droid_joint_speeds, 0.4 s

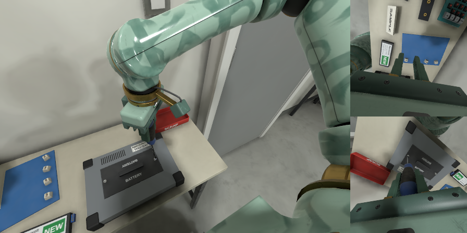R joints 132 27 -111 120 133 -82 63, 400 -76 204, 5 4 -100, -72 69 -1, 29. L joints 108 72 -93 114 131 -112 -12, 444 359 169, 1 -1 -100, 100 0 1, 24. Torso joints 270. Base. Camera 166 -36 504, 61 -31 -73, -45 -89 0

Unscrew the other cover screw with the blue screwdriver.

[0.45, -0.28, -0.46, -0.03, 0.17, 0.44, 1.91, 1.00, 0.00, 0.00, 0.00, 0.00, 0.00, 0.00, 0.00, 0.78, 0.000, 0.000, 0.000, 0.000]
